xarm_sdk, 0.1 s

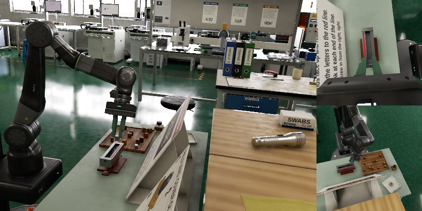R 503 -53 108, -1 -42 -91, -100 1 0, 16. Camera 833 -1041 577, -17 93 -32, 98 19 6
arm.set_servo_cartesian([502.7, -53.4, 107.5, 179.8, -24.8, -90.7])
arm.set_gripper_position(125)

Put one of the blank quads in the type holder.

arm.set_servo_cartesian([502.5, -53.1, 107.5, 179.9, -24.8, -90.5])
arm.set_gripper_position(95)
